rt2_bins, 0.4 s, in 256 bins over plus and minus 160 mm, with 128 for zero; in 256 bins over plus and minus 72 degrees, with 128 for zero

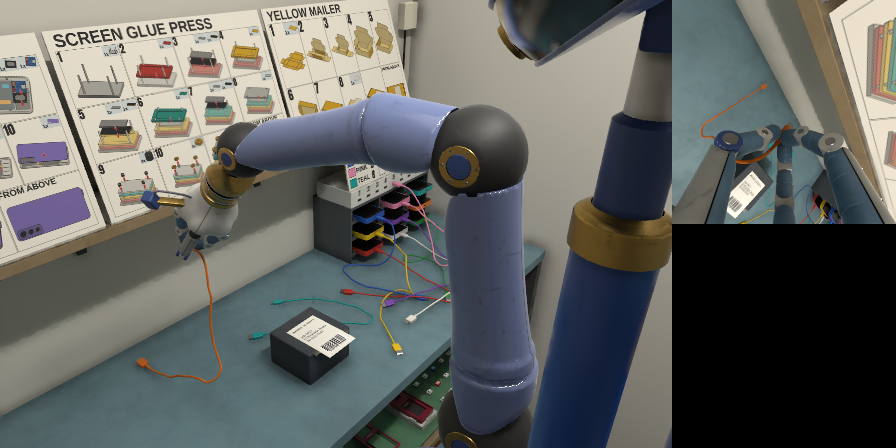R 585 39 319, 62 2 -78, 42 -85 32, 4, tips 0 -13 145, 4 2 141, -11 7 146. Base. Camera -123 492 759, 58 -68 -45, -76 -65 0

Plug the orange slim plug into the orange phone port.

0 128 130 181 128 129 128 255 128 128 128 128 128 128 128 127 129 128 128 128
